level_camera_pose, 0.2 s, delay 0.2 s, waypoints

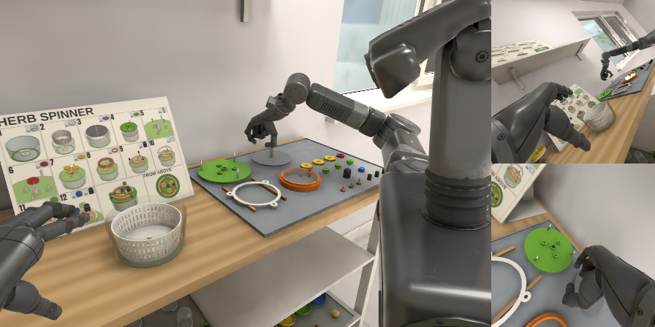R 56 360 954, 0 100 0, -79 0 61, 20, tips 17 22 107, 17 71 108, 6 44 74, -10 40 66, -21 39 60. L -225 286 323, 12 64 76, -10 76 -64, 96, tips 15 12 123, 21 -106 124, 4 -106 125, -13 -107 122, -28 -104 102. Base. Camera 467, 1 40 92, 100 -2 0
R514590489500600500421500561020t500500500i500500500m500500500r500500500l500500500 L444572331512564576490576436096t500500500i500500500m500500500r500500500l500500500 B500500500

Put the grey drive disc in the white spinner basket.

R523590513500600500430500572020t499500499r500500499l499500499 L444572331512564576489576436096 B500500501
